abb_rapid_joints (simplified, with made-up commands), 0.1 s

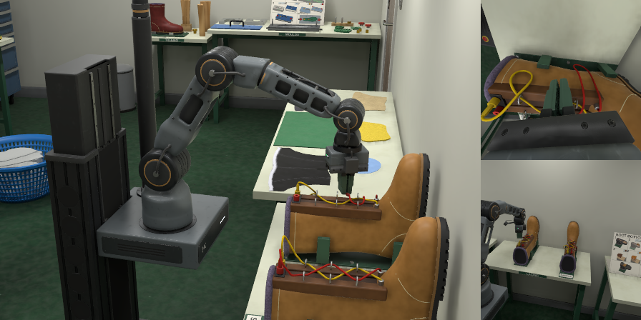R joints 0 23 90 0 67 67, 540 0 165, 0 1 -100, 92 39 0, 3. Torso joints 369. Base. Camera 668 -1458 799, -25 90 -36, 96 26 0
MoveAbsJ [0.2,22.8,89.6,0.4,67.5,66.8], v10, fine, tool0;
g_MoveTo 2.9;
Set_torso [369.2];
Set_base [0.0,0.0,0.0];

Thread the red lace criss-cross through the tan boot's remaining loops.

MoveAbsJ [0.1,22.9,89.9,-0.7,66.6,67.8], v50, fine, tool0;
g_MoveTo 12.9;
